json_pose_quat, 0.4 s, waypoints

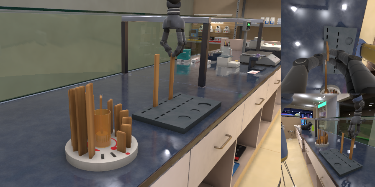R 695 -324 264, -4 1 -100, -99 12 4, 2, tips 0 -13 175, 15 12 177, -15 12 177. Base. Camera 222 863 423, 46 -84 -28, -87 -49 2
{"arm": {"position": [0.695, -0.324, 0.264], "rotation": [0.013, 0.664, -0.747, -0.018], "gripper": 0.002, "thumb": [0.000, -0.013, 0.175], "index": [0.015, 0.012, 0.177], "middle": [-0.015, 0.012, 0.177]}, "base": [0.000, 0.000, 0.000]}

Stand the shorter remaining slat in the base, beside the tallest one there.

{"arm": {"position": [0.692, -0.311, 0.304], "rotation": [0.012, 0.664, -0.747, -0.018], "gripper": 0.000, "thumb": [0.000, 0.002, 0.168], "index": [0.015, 0.000, 0.172], "middle": [-0.015, 0.000, 0.172]}}
